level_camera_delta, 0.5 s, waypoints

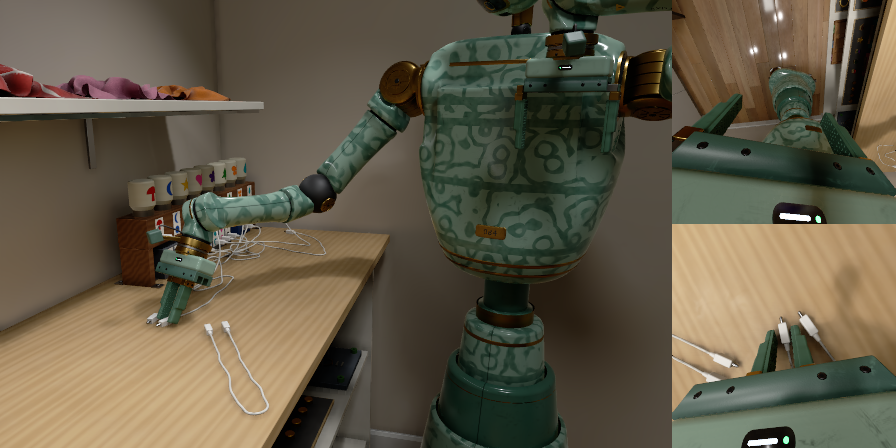R -320 395 928, -28 86 -42, -83 0 56, 21. L 338 54 782, 0 100 0, -83 0 56, 110. Base. Camera 412, 0 22 97, 100 0 0

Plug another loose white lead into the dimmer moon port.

R499490500500500500479 L500500500 B500500500
